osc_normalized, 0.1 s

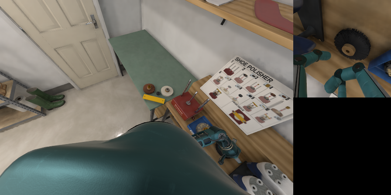R 277 -491 84, 17 -61 -78, 85 49 -20, 48, tips 0 -37 145, -18 -11 99, -34 20 152. Camera 95 18 800, 49 14 -86, 27 -96 0

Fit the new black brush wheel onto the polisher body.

[0.001, 0.002, -0.003, 0.000, 0.000, 0.000, 0.35, 0.000, 0.000, 0.000, 0.000, 0.000, 0.000, 0.000, 0.000, 0.000]
